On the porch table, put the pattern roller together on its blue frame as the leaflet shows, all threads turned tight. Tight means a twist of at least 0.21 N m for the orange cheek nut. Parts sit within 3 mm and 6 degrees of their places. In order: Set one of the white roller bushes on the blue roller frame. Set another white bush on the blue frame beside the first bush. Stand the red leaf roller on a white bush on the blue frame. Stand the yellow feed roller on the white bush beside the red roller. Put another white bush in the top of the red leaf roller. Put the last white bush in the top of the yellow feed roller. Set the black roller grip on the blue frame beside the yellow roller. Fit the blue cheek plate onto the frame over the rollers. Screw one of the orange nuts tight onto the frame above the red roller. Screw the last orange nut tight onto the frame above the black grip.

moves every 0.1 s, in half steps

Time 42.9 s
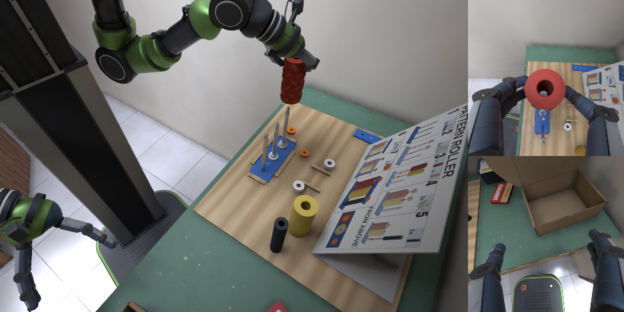C551 R420625288547571448426500432126t500425646i512574647m488574647e321573366 L534592395540576550578500438050t500533644i512466646m488465646e427589407

L498524486500496500500
hold
hold
hold
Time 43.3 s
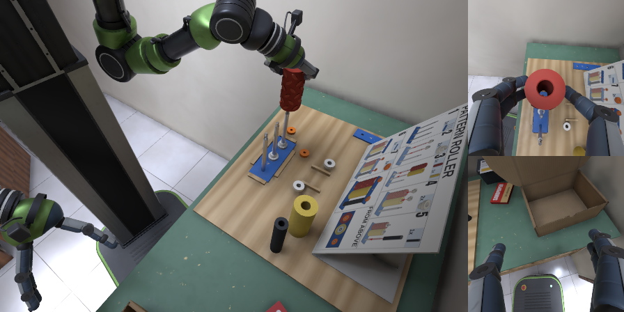C551 R421625288547571448426500432126t500425646i512574647m488574647e321573366 L534595394539576551579500439050t500533644i512466646m488465646e427589408

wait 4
L498498500
hold
hold
L498508500498500502500
